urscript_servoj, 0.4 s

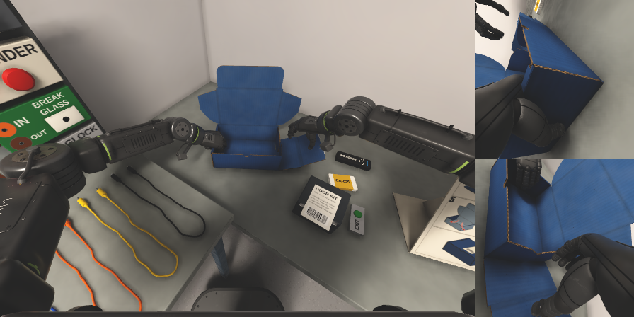R joints 79 59 -85 105 69 -47 3, 562 -210 116, 19 -10 -98, 70 71 6, 61, tips 12 2 105, 18 76 106, 3 76 105, -10 77 103, -23 75 92. L joints 74 34 -93 77 102 -34 -70, 611 80 22, 43 -3 -90, 2 100 -3, 5, tips 9 -30 103, 17 -46 104, 3 -48 104, -11 -48 102, -23 -49 92. Torso joints 678. Base. Head 0 50. Camera 124 -1 544, 65 0 -76, 0 -100 0
servoj([1.3755, 1.0284, -1.4897, 1.8365, 1.2066, -0.8185, 0.0594]) # right
rq_move(61) # right
set_thumb([0.012, 0.002, 0.105]) # right
set_index([0.018, 0.076, 0.106]) # right
set_middle([0.003, 0.076, 0.105]) # right
set_ring([-0.010, 0.077, 0.103]) # right
set_little([-0.023, 0.075, 0.092]) # right
servoj([1.2878, 0.5981, -1.6200, 1.3423, 1.7875, -0.5865, -1.2148]) # left
rq_move(240) # left
set_thumb([0.009, -0.030, 0.103]) # left
set_index([0.017, -0.046, 0.104]) # left
set_middle([0.003, -0.048, 0.104]) # left
set_ring([-0.011, -0.048, 0.102]) # left
set_little([-0.023, -0.049, 0.092]) # left
set_torso([0.678])
set_base([0.000, 0.000, 0.0000])
set_head([-0.0004, 0.8718])

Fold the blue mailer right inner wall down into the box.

servoj([1.3568, 1.1042, -1.4494, 1.7756, 1.2804, -0.8748, 0.2699]) # right
set_index([0.018, 0.077, 0.105]) # right
set_middle([0.003, 0.077, 0.105]) # right
set_ring([-0.010, 0.076, 0.102]) # right
set_little([-0.023, 0.078, 0.090]) # right
servoj([1.2500, 0.5854, -1.6091, 1.3090, 1.8038, -0.5699, -1.2734]) # left
rq_move(254) # left
set_thumb([0.015, -0.048, 0.096]) # left
set_index([0.017, -0.039, 0.102]) # left
set_middle([0.003, -0.047, 0.103]) # left
set_ring([-0.011, -0.046, 0.101]) # left
set_little([-0.023, -0.048, 0.092]) # left
set_torso([0.676])
set_base([0.000, 0.000, -0.0002])
